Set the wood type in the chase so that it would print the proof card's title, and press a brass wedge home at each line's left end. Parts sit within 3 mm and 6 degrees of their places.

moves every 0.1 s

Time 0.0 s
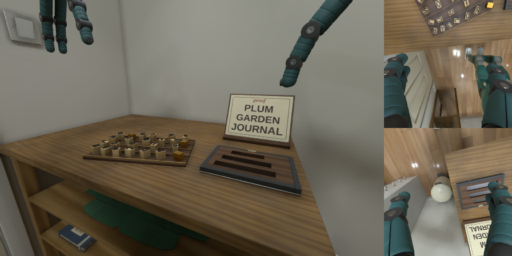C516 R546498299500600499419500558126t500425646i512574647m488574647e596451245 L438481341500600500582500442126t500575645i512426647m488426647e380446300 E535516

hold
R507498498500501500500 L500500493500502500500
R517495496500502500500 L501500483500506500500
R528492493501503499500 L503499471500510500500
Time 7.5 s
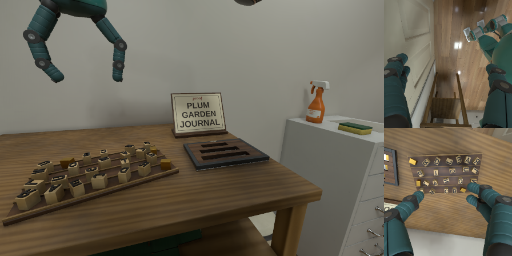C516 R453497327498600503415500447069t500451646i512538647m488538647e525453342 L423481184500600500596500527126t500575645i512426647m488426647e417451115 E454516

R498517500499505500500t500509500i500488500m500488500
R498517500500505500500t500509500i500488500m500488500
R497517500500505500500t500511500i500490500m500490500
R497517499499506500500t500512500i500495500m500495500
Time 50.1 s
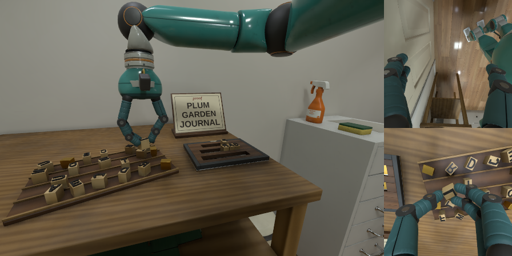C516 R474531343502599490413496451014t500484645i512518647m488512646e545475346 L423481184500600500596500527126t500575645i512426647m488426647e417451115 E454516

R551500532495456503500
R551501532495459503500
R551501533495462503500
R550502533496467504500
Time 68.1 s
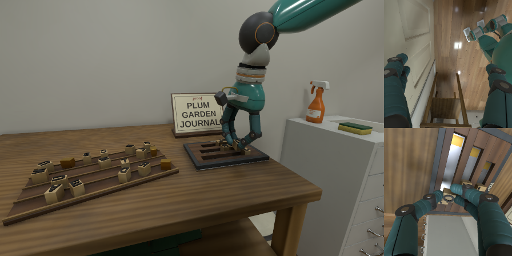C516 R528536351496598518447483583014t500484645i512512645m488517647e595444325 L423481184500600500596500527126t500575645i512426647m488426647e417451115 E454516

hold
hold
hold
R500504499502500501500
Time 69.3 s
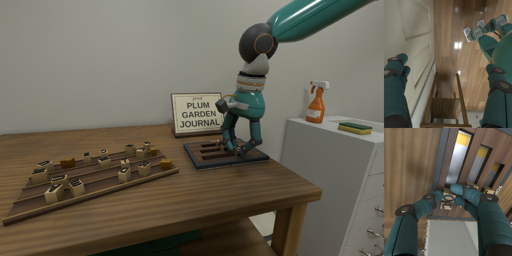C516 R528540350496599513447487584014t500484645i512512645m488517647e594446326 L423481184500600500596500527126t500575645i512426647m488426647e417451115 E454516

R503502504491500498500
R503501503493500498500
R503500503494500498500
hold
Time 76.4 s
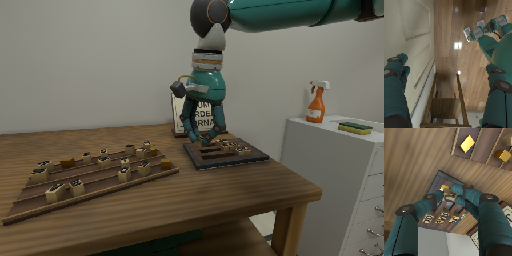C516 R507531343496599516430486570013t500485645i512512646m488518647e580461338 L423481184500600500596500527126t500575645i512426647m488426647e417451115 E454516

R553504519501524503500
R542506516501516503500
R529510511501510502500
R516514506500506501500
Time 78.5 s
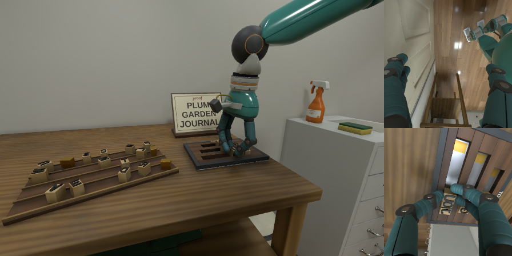C516 R526541350496600508448491585013t500485645i512512646m488518647e593449328 L423481184500600500596500527126t500575645i512426647m488426647e416451115 E454516

R502500503495500499500
hold
hold
hold
R500500499t500501500m500497499
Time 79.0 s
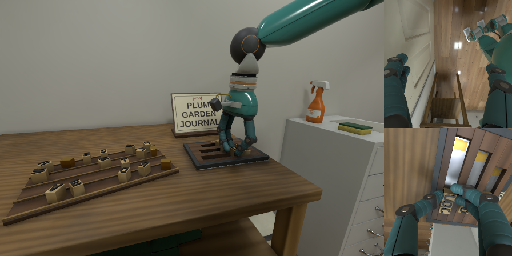C516 R526541350497600505448494585013t500485645i512512646m488518647e592450329 L423481184500600500596500527126t500575645i512426647m488426647e417451115 E454516

Rt500501500m500499500
Rt500499500i500502500m500502500
R500498499t500497500i500503500m500503500
R499490499t500496500i500505500m500504500
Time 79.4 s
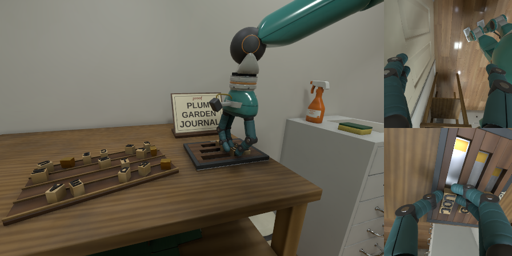C516 R526541350497600505448494585017t500483645i512514646m488520647e592450329 L423481184500600500596500527126t500575645i512426647m488426647e416451115 E454516

R496481499499501500500
R487479495499503500500t500497500i500505501m500500499
R476482492499506500500i500504501m500499500
R461488487499510500500t500498500
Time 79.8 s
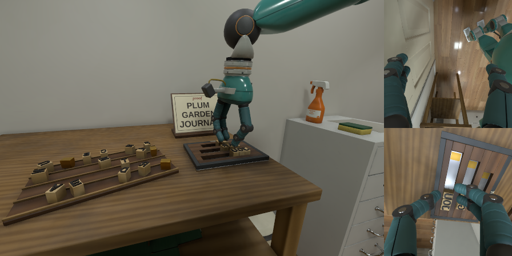C516 R520533348497600504452495588024t500479645i512519646m488522646e591450330 L423481184500600500596500527126t500575645i512426647m488426647e416451116 E454516

R450492484498514500500i500502500e464536529
R443495481498519499500e454537530
R441496480498522499500i500501500
R441498480498522499500
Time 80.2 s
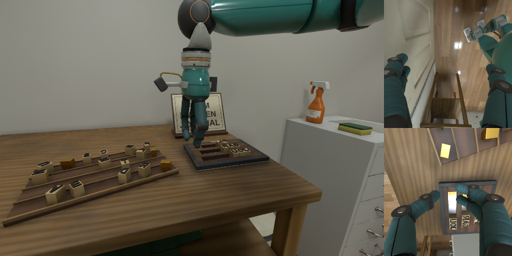C516 R497530340499600502477498597026t500478645i512521646m488521647e572466342 L423481184499600500596501527126t500575645i512426647m488426647e417451115 E454516

R443500481498519500500
R451502483499514500500
R461506486499509500500
R476512491500505500500
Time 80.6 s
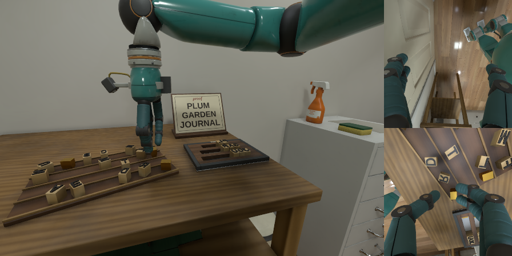C516 R475531333500600500499500600026t500478645i512521646m488521647e549476346 L423482184500600500596501527126t500575645i512426647m488426647e417451115 E454516

R489515496500503500500
R496510499
hold
hold
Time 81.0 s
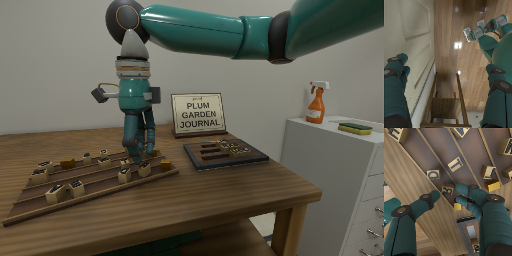C516 R472535332501600500502500600026t500478645i512521646m488521647e545479346 L423481184500600500596500527126t500575645i512426647m488426647e417451115 E454516

hold
R500505500500500501500
R499510499
R499512499500500501500
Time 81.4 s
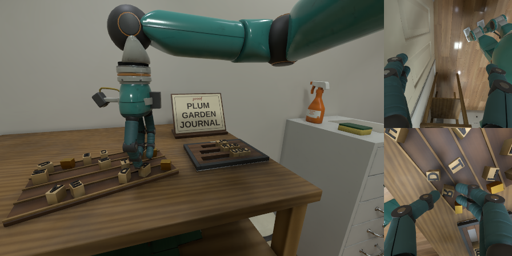C516 R472538331500600500502500600026t500478645i512521646m488521647e545480345 L423481184500600500596500527126t500575645i512426647m488426647e417451115 E454516

R499511500
R500509500
R500507500
R500504500
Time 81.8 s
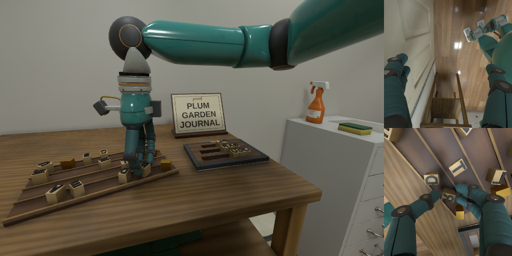C516 R472542331499600500502500600026t500478645i512521646m488521647e546482345 L423481184500600500596500527126t500575645i512426647m488426647e417451115 E454516

hold
hold
Rt500504500i500496500m500495500
Rt500505500m500494500
Rt500505500i500495500m500494500
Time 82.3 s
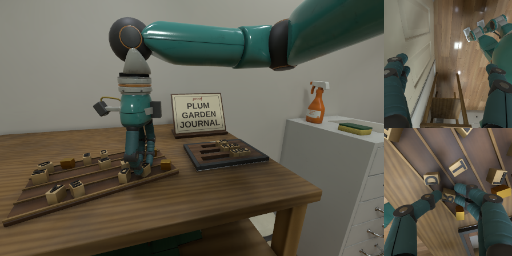C516 R472542331499600500502500600019t500482645i512518646m488517647e546482345 L423482184500600500596500527126t500575645i512426647m488426647e417451115 E454516

Rt500501500i500499500m500498499
Rt500504498i500498499m500496498
hold
Rt500505499i500497500m500496499
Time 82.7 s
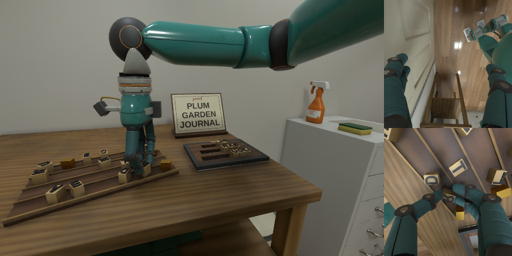C516 R472542331499600500502500600016t500483645i512515646m488517647e546482345 L423482184500600500596500527126t500575645i512426647m488426647e417451115 E454516

Rt500503499i500498500m500495499
R500499500
R500490500t500503499
R502481501
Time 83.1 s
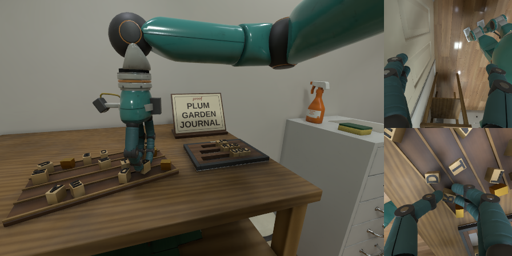C516 R472539331499600500502500600015t500483645i512514646m488517647e546482345 L423481184500600500596500527126t500575645i512426647m488426647e417451115 E454516

R509477503500498500500
R517479506501495500500e518482502
R531485511503490500500
R543493515505485500500
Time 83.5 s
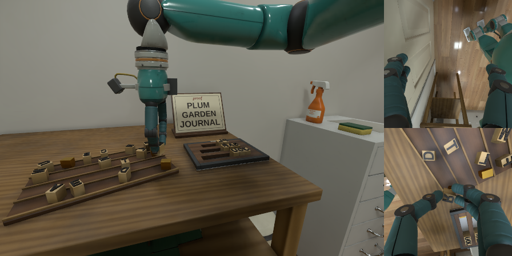C516 R482531335499600503491497600015t500483645i512514646m488517647e554474346 L423481184500600500596500527126t500575645i512426647m488426647e417451115 E454516

R552497518507480500500
R556500519508476499500
R556501519508476498500
R554502519507478498500
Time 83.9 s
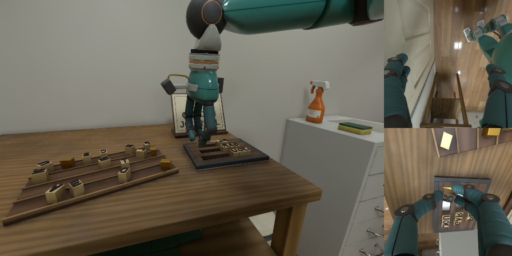C516 R506531344497599514458486590015t500483645i512514646m488517647e578462339 L423481184500600500596500527126t500575645i512426647m488426647e417451115 E454516

R547505516506484498500
R537508513504490499500
R522513508502494499500
R511515504
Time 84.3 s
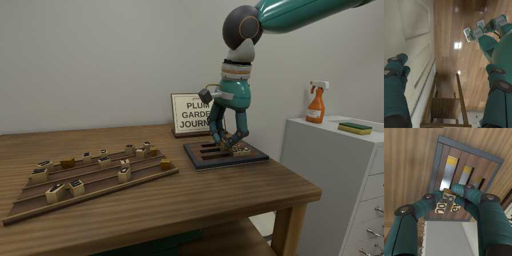C516 R520535348496598518445483582015t500483645i512514646m488517647e591451330 L423481184500600500596500527126t500575645i512426647m488426647e417451115 E454516

R504510502500499500500
R501503501
hold
hold
R500505500501499501500
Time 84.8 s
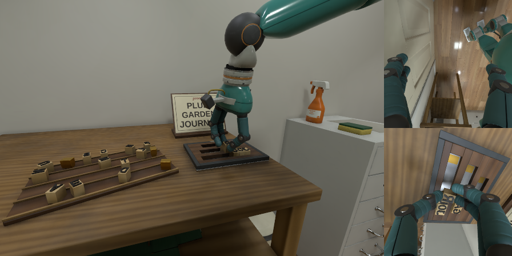C516 R520537349496598518445482581015t500483645i512514646m488517647e591451330 L423481184500600500596500527126t500575645i512426647m488426647e417451115 E454516

R500509499502497502500
R501508499
R501505499501499501500
R500503498
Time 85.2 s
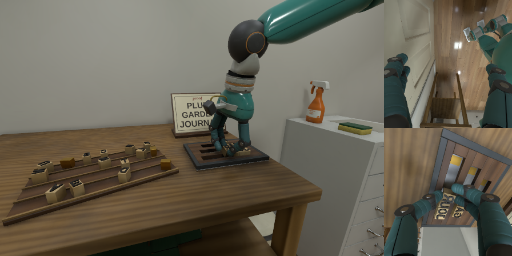C516 R520540348493598520443480579015t500483645i512514646m488517647e592451330 L423481184500600500596500527126t500575645i512426647m488426647e417451115 E454516

R500502497499500500500
R501501499495500499500
R501501502492500498500
R501501503491500498500
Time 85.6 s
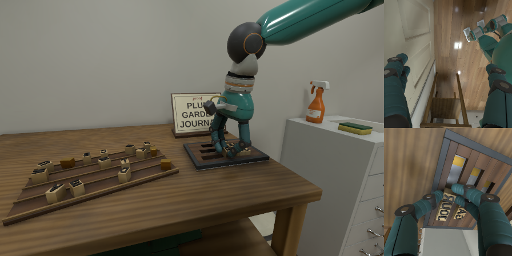C516 R521541348494599514443485581015t500484645i512514646m488517647e591452330 L423481184500600500596500527126t500575645i512426647m488426647e417451115 E454516

R502501503491500498500
R503501503493500498500
R502501503494500498500
R502500502
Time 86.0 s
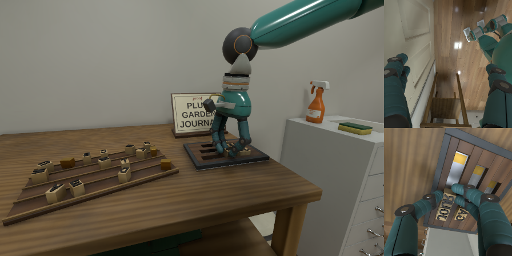C516 R522541349497600502442496582015t500484645i512514646m488517647e590454332 L423481184500600500596500527126t500575645i512426647m488426647e417451115 E454516

hold
R500499500500500500500
hold
Rt500502500
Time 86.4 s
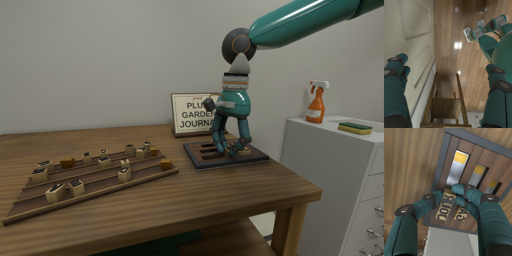C516 R522541349498600501442497582015t500484645i512514646m488517647e590454332 L423481184500600500596500527126t500575645i512426647m488426647e417451115 E454516

Rt500501500m500498500
R500500499t500499500i500501500m500501500
Rt500498500i500503500m500503500
R500499500t500497500i500504500m500504500
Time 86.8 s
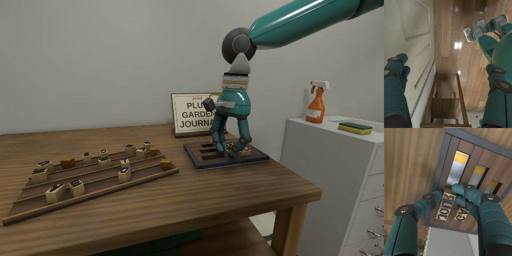C516 R522541349498600502442497582017t500482645i512515646m488519647e590454332 L423481184500600500596500527126t500575645i512426647m488426647e417451115 E454516

R500492500t500497500i500504500
R498484499i500504501
R491480497500497500500t500498500
R481482495500495500500m500500499
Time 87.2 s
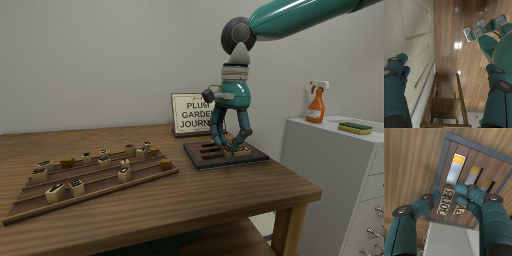C516 R520535348497600502441497581024t500479645i512519646m488522647e590452331 L423481184500600500596500527126t500575645i512426647m488426647e417451115 E454516

R467487493500493499500i500502500
R456493490500490499500t500499500e468527523
R447496488500486499500
R444497487500482499500
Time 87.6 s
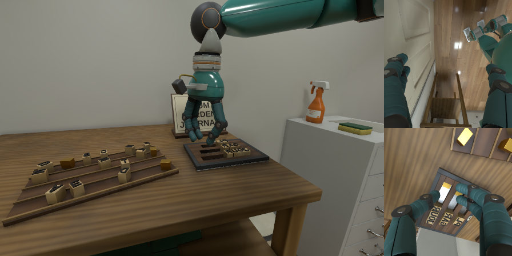C516 R502531344498600501429498571026t500478645i512521647m488521647e577463340 L423481184499600500596501527126t500575645i512426647m488426647e417451115 E454516

R443498485500478500500
R443497486501476500500
R442498486501473499500
R442498486500472499500
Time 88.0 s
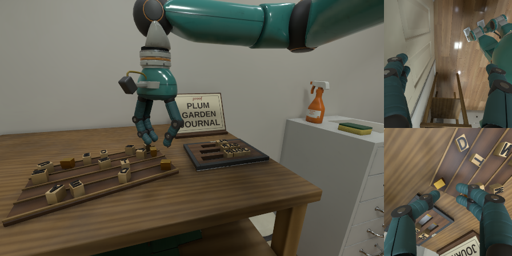C516 R477530338499600501409499541026t500478645i512521647m488521647e552474346 L423481184499600500596501527126t500575645i512426647m488426647e417451115 E454516

R443499486500472499500e441507498
R443499486500473500500
R443499486500475500500
R443499486500478500500
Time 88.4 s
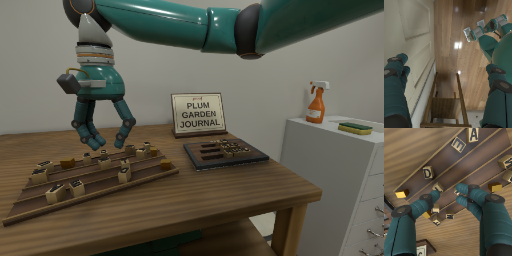C516 R452530332500600500400500501026t500478645i512521647m488521647e525477343 L423481184499600500596501527126t500575645i512426647m488426647e417451115 E454516

R443500486501482500500
R445501487501486500500
R454504489500489501500
R465508491500492501500
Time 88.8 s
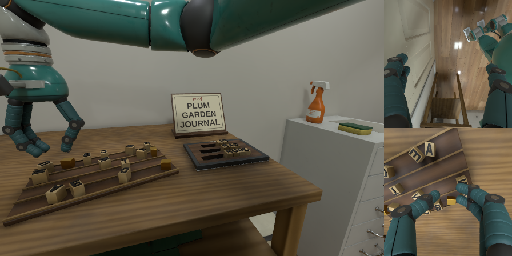C516 R429531327501600500402501478026t500478645i512521647m488521647e503477333 L423481184500600500596501527126t500575645i512426647m488426647e417451115 E454516

R480512496
R491513498500498501500
R498509500
hold
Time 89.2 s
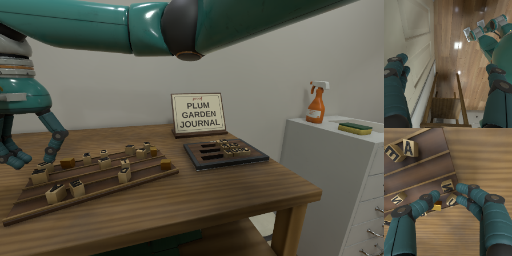C516 R423535325500600499404500474026t500478645i512521647m488521647e497479329 L423481184500600500596500527126t500575645i512426647m488426647e417451115 E454516

hold
R500500500
R500501500
R499505501
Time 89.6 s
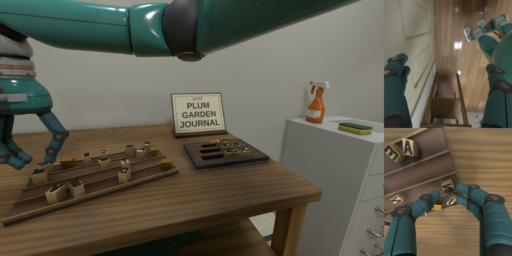C516 R423536325500600499403500474026t500478645i512521647m488521647e498479329 L423481184500600500596500527126t500575645i512426647m488426647e417451115 E454516

R499509502
R499511501
R499511501
R499510500
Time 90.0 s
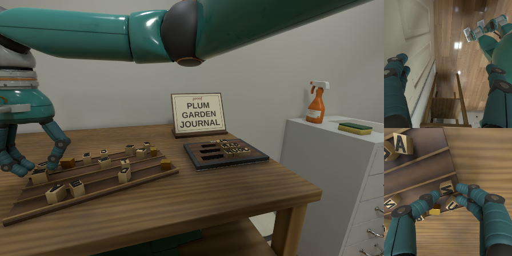C516 R423540326500600500403500474026t500478645i512521647m488521647e497481328 L423481184500600500596500527126t500575645i512426647m488426647e417451115 E454516

R500508500
hold
R500501500
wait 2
Rt500505500i500495500m500495500
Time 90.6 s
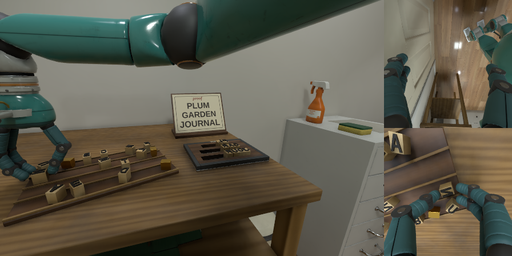C516 R423542326500600499403500474026t500478645i512521647m488521647e497482328 L423481184500600500596500527126t500575645i512426647m488426647e417451115 E454516

hold
Rt500505500i500495500m500495500
Rt500501500i500499500m500499500
Rt500504499i500497499m500498499
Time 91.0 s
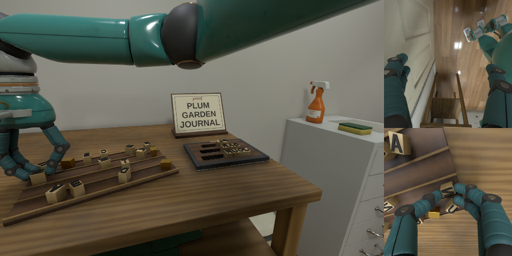C516 R423542326500600499403500474018t500482646i512518647m488517647e497482328 L423481184500600500596500527126t500575645i512426647m488426647e417451115 E454516

Rm500498499
Rt500505498i500496498m500497499
Ri500495499
R500495500
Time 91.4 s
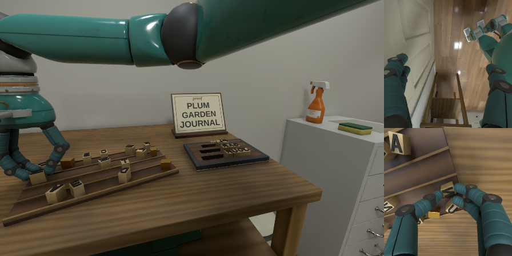C516 R423542326500600499403500474015t500484645i512518647m488514646e497482328 L423481184500600500596500527126t500575645i512426647m488426647e417451115 E454516

R501485500t500503499e501489504
R506478501500499500500
R514477504499496500500
R526481507499492500500
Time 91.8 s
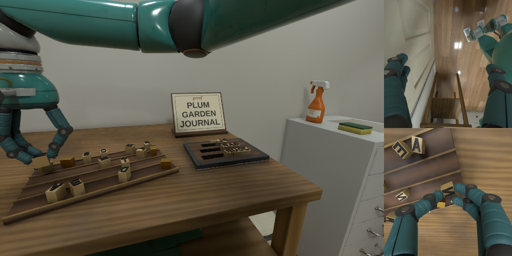C516 R427532327499600499405499470015t500484645i512518647m488514646e500478331 L423481184500600500596500527126t500575645i512426647m488426647e416451116 E454516

R541490511498489499500
R553497514497485499500
R559499516497480500500
R561499516496475500500
